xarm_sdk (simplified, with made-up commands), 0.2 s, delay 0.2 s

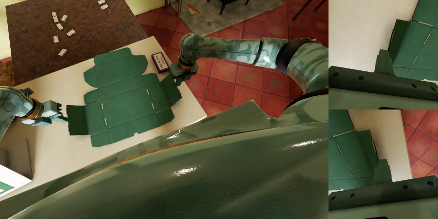R 418 -222 64, 1 14 -99, -3 -99 -15, 0. L 432 301 65, 1 -14 -99, -4 -99 14, 0. Base. Camera 99 -22 628, 36 -14 -92, -38 -93 0
right.set_servo_cartesian([418.2, -222.5, 64.0, -171.7, -0.3, -1.8])
right.set_gripper_position(0)
left.set_servo_cartesian([431.8, 301.1, 64.5, 171.7, -0.6, -2.0])
left.set_gripper_position(0)
base.move(0.0, 0.0, 0.0)

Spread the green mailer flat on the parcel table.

right.set_servo_cartesian([417.1, -229.5, 54.4, -173.9, 0.0, -1.8])
right.set_gripper_position(2)
left.set_servo_cartesian([432.1, 307.8, 54.0, 173.8, -0.8, -1.9])
left.set_gripper_position(1)
base.move(0.0, -0.1, 0.0)
